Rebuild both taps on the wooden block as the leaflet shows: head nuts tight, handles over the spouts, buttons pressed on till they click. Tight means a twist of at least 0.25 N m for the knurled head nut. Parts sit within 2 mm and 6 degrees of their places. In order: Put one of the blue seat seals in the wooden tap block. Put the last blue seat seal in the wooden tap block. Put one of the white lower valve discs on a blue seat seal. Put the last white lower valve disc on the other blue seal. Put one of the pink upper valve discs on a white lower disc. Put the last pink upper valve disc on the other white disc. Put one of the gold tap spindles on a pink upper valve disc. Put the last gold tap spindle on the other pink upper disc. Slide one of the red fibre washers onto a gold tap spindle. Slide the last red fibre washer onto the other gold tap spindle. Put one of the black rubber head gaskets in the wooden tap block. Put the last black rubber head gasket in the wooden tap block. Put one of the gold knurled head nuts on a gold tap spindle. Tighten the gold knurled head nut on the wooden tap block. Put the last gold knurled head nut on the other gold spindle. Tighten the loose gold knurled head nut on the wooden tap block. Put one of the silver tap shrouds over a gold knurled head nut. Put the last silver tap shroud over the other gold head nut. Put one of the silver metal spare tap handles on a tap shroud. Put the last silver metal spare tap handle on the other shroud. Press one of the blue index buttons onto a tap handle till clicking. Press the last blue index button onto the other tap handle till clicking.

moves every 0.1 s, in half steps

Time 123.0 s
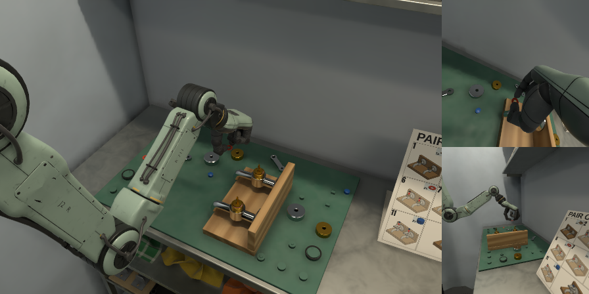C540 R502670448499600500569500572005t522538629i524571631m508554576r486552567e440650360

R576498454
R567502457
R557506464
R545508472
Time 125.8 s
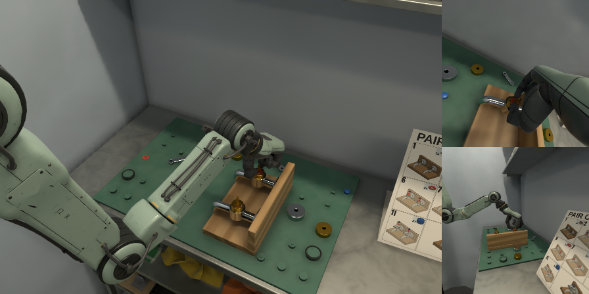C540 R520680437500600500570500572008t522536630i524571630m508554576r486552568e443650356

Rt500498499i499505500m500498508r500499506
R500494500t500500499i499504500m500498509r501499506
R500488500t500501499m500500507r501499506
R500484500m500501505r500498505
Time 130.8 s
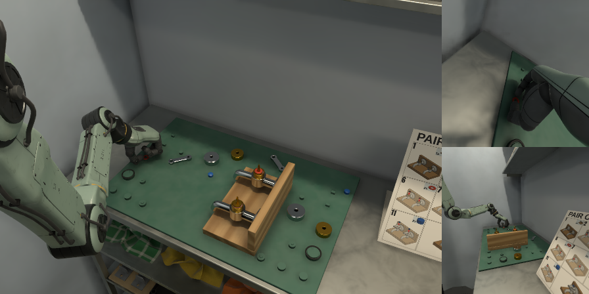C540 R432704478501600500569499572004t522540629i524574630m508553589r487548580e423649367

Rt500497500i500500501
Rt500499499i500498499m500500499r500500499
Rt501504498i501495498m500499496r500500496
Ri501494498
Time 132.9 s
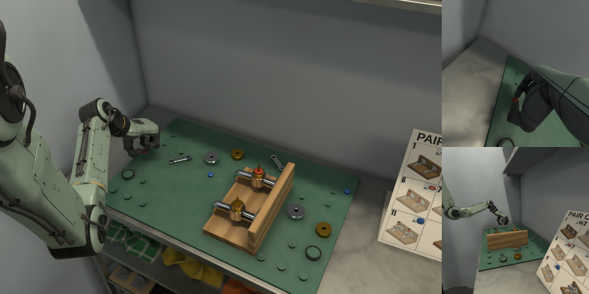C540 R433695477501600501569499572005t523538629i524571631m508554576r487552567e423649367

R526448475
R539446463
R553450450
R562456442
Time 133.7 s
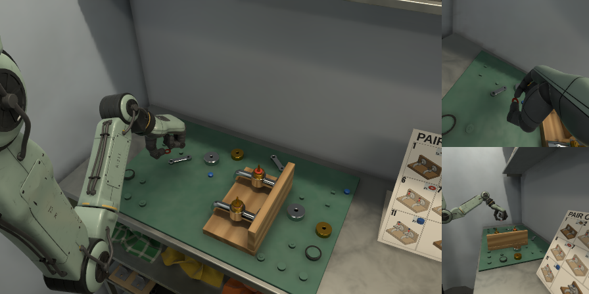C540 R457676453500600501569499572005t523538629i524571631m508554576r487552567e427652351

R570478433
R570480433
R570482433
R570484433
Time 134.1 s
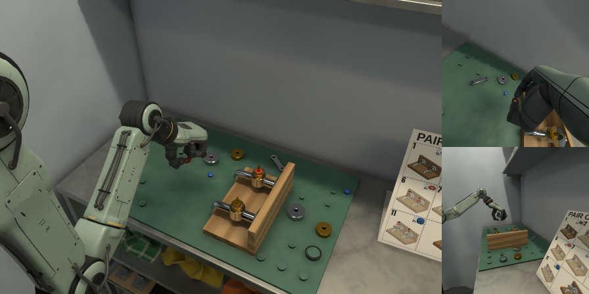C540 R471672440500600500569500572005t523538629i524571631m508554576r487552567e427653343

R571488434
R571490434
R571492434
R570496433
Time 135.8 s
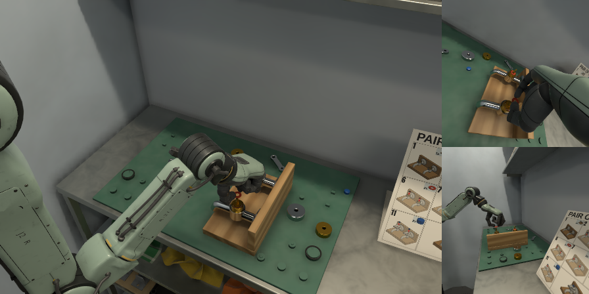C540 R504673409500600500569500572005t523538629i524571631m508554576r487552567e424653339

R500512500
R500516500
R500520500t499505498i501495497
R500522500
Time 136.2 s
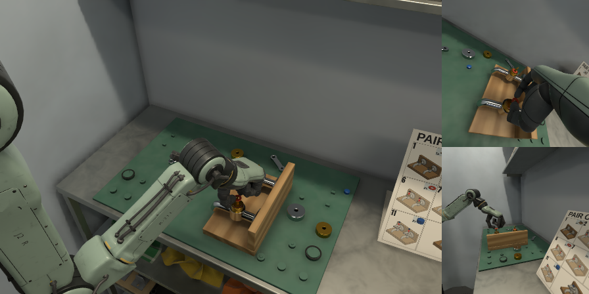C540 R505676409500600500569500572005t522538629i524571631m508554576r487552567e423653338

R498520499
R500514500
R500508500
R500506500t501504498i501496498
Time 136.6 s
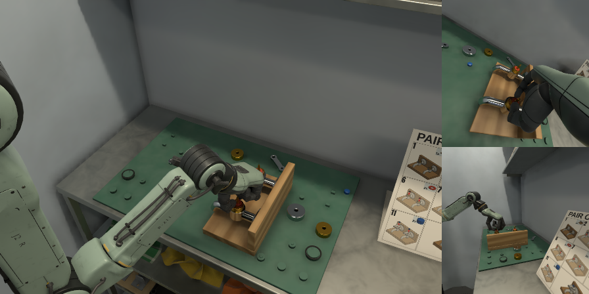C540 R504680409500600500569500572005t522538629i524571630m508554576r487552567e422653337

R500504500t500501499i500499499
R500502500t500499500i500501500
hold
Rt500499500i500502500
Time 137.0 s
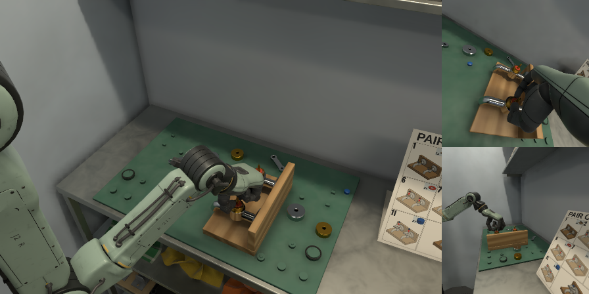C540 R504680409500600500569500572006t522538629i524572630m508554576r487552567e422653337

Rt500497500i499504500m500499506r500498505
Rt500498500i499504500m500499507r500499506
R500496500m500500507r500499506
R500490500t501500500m499500507r500499506
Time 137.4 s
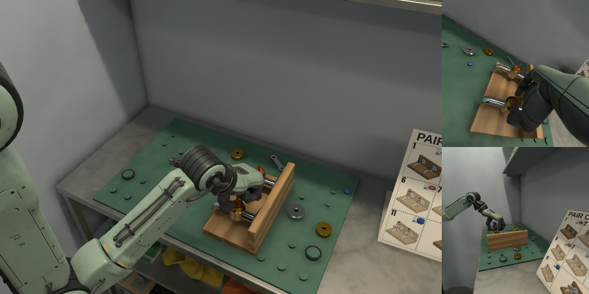C540 R504680409500600500569500572010t522536629i523576630m508553582r487551573e422653337

R500484500m499499506r500498505
R500482500m500499505r500498504
R500488500
Rr500500502
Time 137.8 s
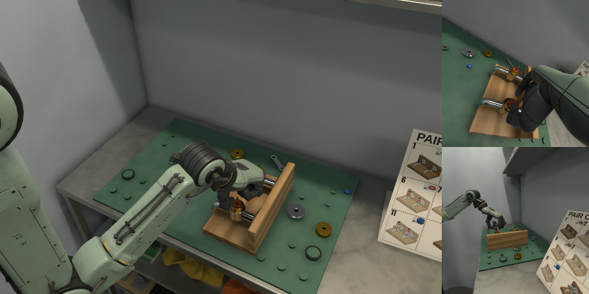C540 R504677409500600500569500572010t523536629i523577630m508552589r487548579e423653337

Rr500500501
hold
R500498500
R501490498
R505482497
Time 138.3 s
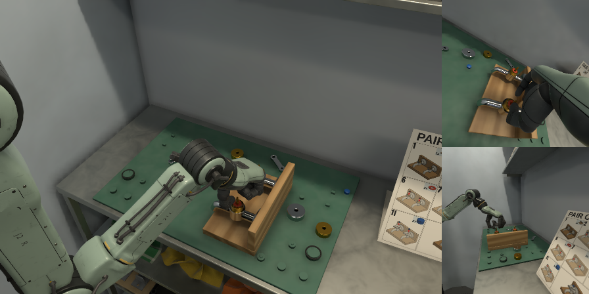C540 R505675409500600500569500572010t523536629i523577630m508552589r487548580e423653338

R519476490500502500500
R535476483t500498500i500502500
R553484474500504500500t500495501i500506500
R569496464498508499500t500491502i499509500
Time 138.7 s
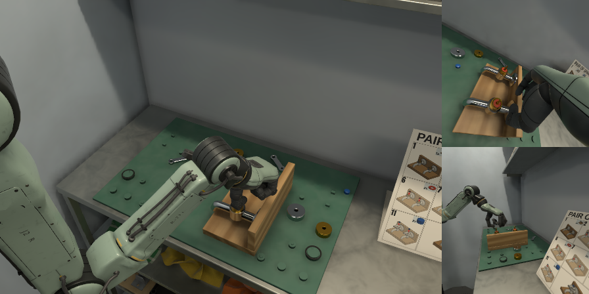C540 R514671404500600500571500570015t522532629i523581630m508552589r487548580e428653341

R576506460498508499500t500492500
R578516461500508500500i499504500
R578524461500510500500
R576530460498510499500
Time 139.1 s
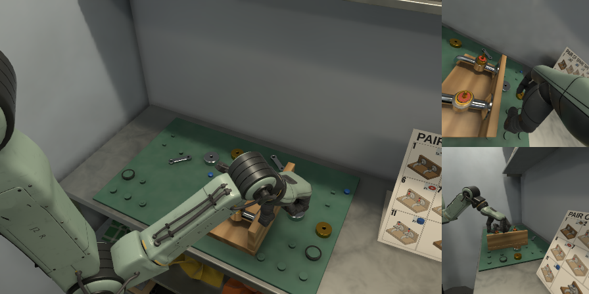C540 R531675395499600500576500565024t522526629i522586630m508552589r487548580e437652344

R572536461498510499500
R568542466500510497500
R560548469500508497500
R552548473500506497500
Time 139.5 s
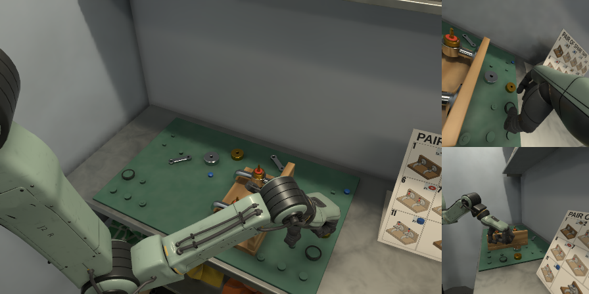C540 R546685387499600500580500560024t522526629i522586630m508552589r487548580e444651345

R538544480
R526538488498504499500
R516530493
R510520495500500497500
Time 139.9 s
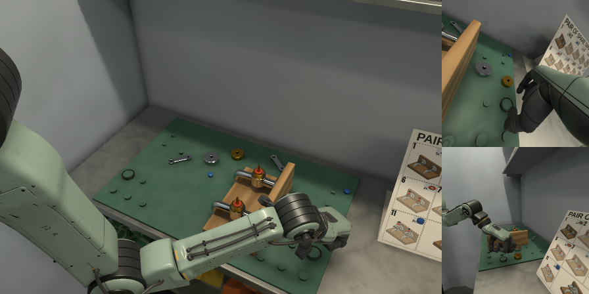C540 R552693384499600500581501558024t522526629i522586630m508552589r487548580e448650345

R503510497
hold
R500500500
hold
R499502502
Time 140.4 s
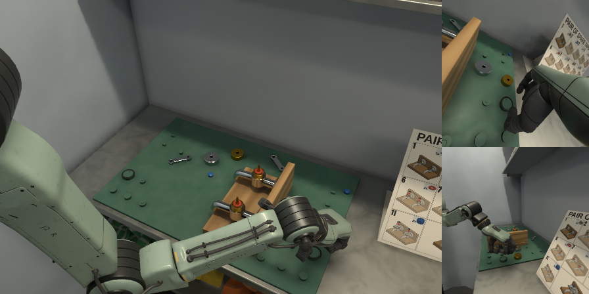C540 R552694384500600500581500559024t522526629i522586630m508552589r487548580e447650344

R497510503
R495518506
R495524506
R498526506
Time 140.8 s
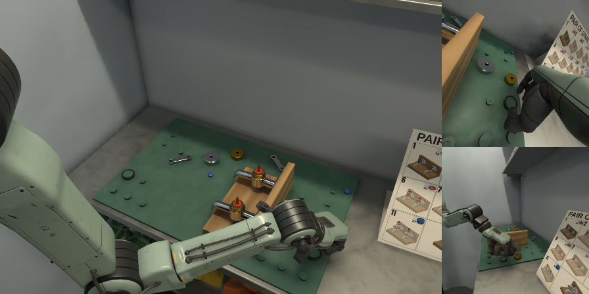C540 R551698385500600500581500559024t522526629i522586630m508552589r487548580e446651344

R499522504
R499518502
R500512500
R500508500
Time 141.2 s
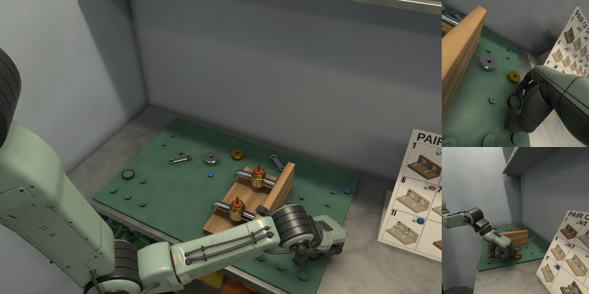C540 R551701386500600500581500559024t522526629i522586630m508552589r487548580e446651344

hold
hold
Rt500502500i500498500
Rt500505500i501495500
hold
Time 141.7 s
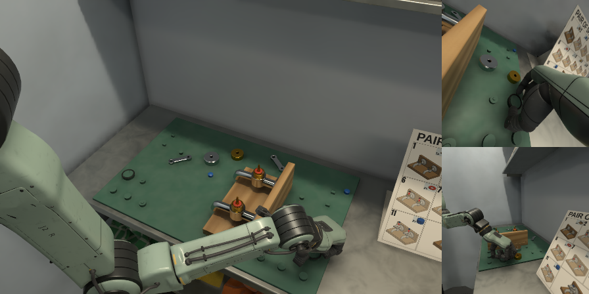C540 R551702386500600500581500559021t522528629i523584630m508552589r487548580e446651344

Rt500504500i501495500
Rt500498500i500499500
Rt500500499i500497499m500500499r500500499
Rt500503498i500496498m500499496r500500496
hold
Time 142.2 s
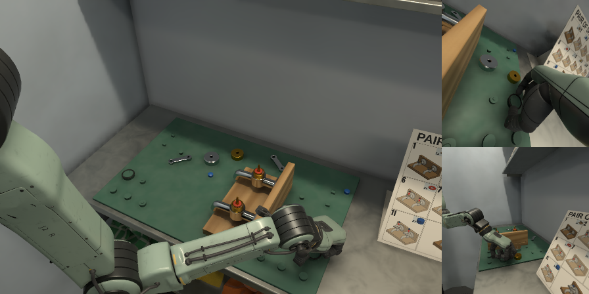C540 R551702386500600500581500559019t523529629i523582631m508552587r487548577e446651344

Rt500505499i501495499m500500496r500500496
R500494500t500504499i501494498m500500496r500500497
R500490500m500500496r500500497
R500486500m500500496r500501497
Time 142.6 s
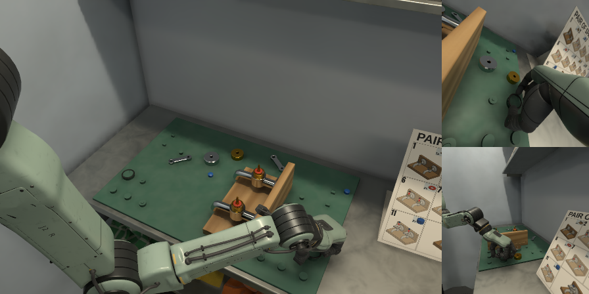C540 R551700386500600500581500559019t523529629i523582631m508552582r487548573e446651344

R500484500
R500488500m500500496r500501497
hold
Rm500501497r500501497
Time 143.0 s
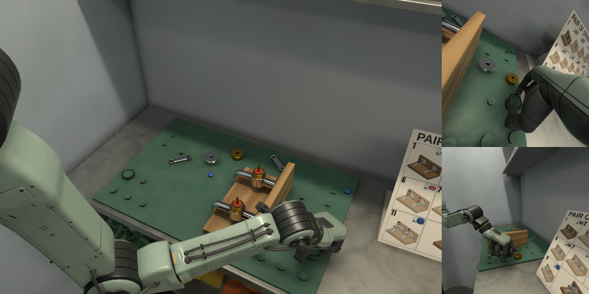C540 R551698386500600500581500559019t523529629i523582631m508552578r487550570e446651344

hold
hold
R500492500m500502499r500502499
R500480500
R496466502500498500500
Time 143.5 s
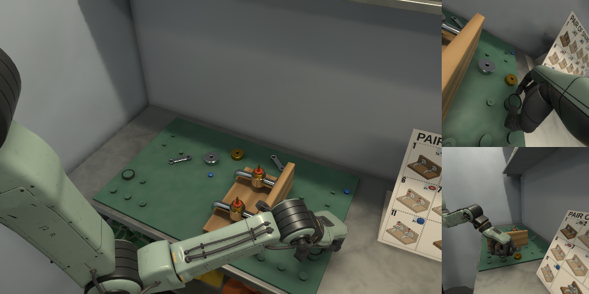C540 R551696386500600500581500559020t523529629i523582631m508554576r487552567e446651344

R488452505499496502500
R477440512499494502500
R463432519500492500500
R447432526500488500500
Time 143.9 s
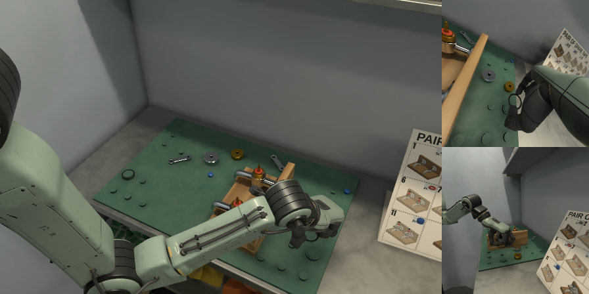C540 R546684388501600500578500562020t523529629i523582631m508555575r487552567e445651345

R433436533500486503500
R425444536500486503500
R421452541500486503500
R417464542500484503500
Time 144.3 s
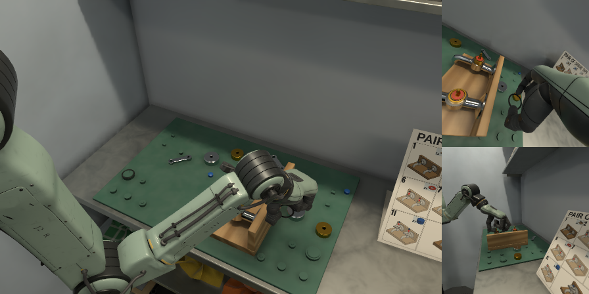C540 R532672395501600500572499569020t523529629i523582631m508555575r487552567e439652345

R414474543500486503500
R417490540500488503500
R424502538500490503500
R440514531500492503500
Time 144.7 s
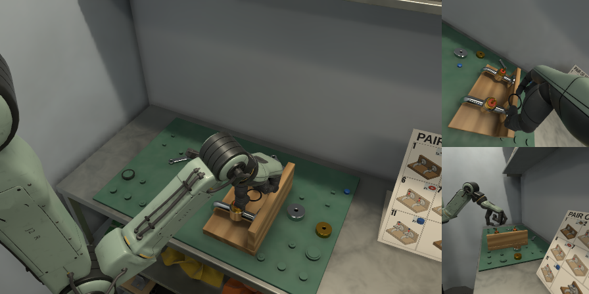C540 R512668405500600499565500576020t523529629i523582631m508555575r487552567e431653342

R455522522
R471522515502498501500
R482518509
R492512504
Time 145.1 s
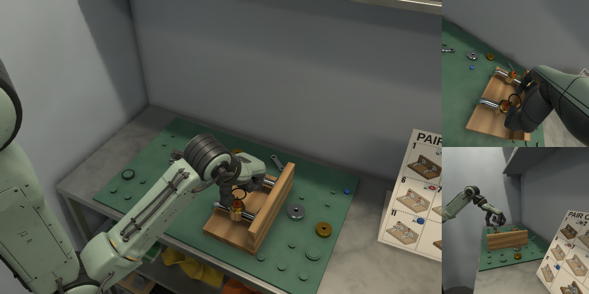C540 R505672408500600500563500577020t523529629i523582631m508555575r487552567e426653340

R497508500
R500504500
hold
hold
